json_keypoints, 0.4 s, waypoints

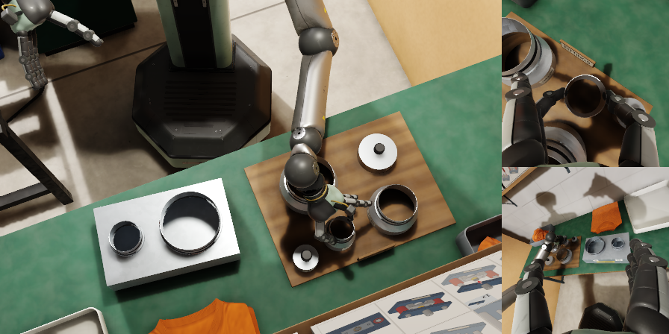R 482 -158 498, 66 57 -50, 44 -82 -36, 126, tips 0 -75 145, 23 74 147, 0 74 147, -23 74 147. L 711 434 91, 35 47 -81, 80 -59 0, 54, tips 0 36 145, 23 -90 140, 0 -35 146, -23 -90 140. Base. Camera 1100 238 1642, -33 -2 -94, -3 100 -1
{"right": {"points": [403.3, -226.3, 557.7, 450.2, -98.1, 524.6, 513.8, -218.3, 471.3], "thumb": [0.0, -75.3, 145.1], "index": [23.0, 73.6, 146.7], "middle": [0.0, 73.6, 146.7], "ring": [-23.0, 73.6, 146.7]}, "left": {"points": [668.9, 378.4, 188.5, 740.3, 412.4, 91.0, 681.1, 456.1, 90.7], "thumb": [0.0, 36.2, 144.6], "index": [23.0, -89.7, 139.5], "middle": [0.0, -35.0, 146.2], "ring": [-23.0, -89.7, 139.5]}, "base": [0.0, 0.0, 0.000]}

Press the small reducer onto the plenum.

{"right": {"points": [403.2, -226.7, 557.6, 450.0, -98.4, 524.5, 513.8, -218.7, 471.4]}, "left": {"points": [670.0, 353.5, 246.1, 736.1, 392.0, 149.1, 689.1, 427.3, 148.9], "thumb": [0.0, 1.6, 132.7], "index": [23.0, -89.3, 139.1], "middle": [0.0, 16.9, 121.2], "ring": [-23.0, -89.3, 139.1]}, "base": [0.2, 0.2, 0.000]}
